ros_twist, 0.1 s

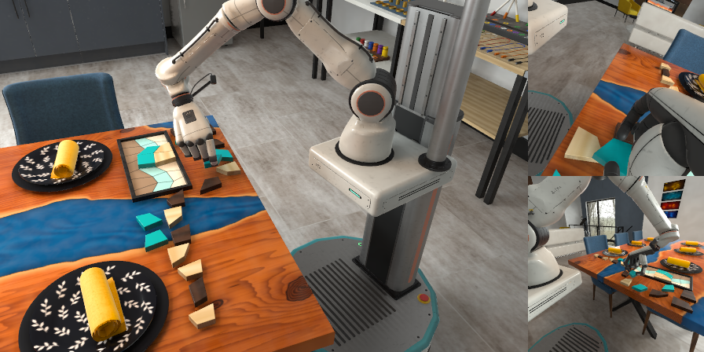R 408 -306 49, -24 7 -97, 29 96 -1, 23, tips 24 36 155, 24 96 157, 9 64 90, -14 60 80, -31 60 72. Base. Camera 897 762 798, -44 -69 -57, -84 54 0

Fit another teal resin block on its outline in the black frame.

twist: {linear: {x: 0.136, y: -0.258, z: 0.006}, angular: {x: -0.04, y: -0.03, z: -1.20}}
gripper: {position: 0.007}
thumb: {thumb_x: 0.000, thumb_y: 0.000, thumb_z: 0.000}
index: {index_x: 0.000, index_y: 0.000, index_z: 0.000}
middle: {middle_x: 0.000, middle_y: 0.000, middle_z: 0.000}
ring: {ring_x: 0.000, ring_y: 0.000, ring_z: 0.000}
little: {little_x: 0.000, little_y: 0.000, little_z: 0.000}
cmd_vel: {linear: {x: 0.000, y: 0.000}, angular: {z: 0.00}}
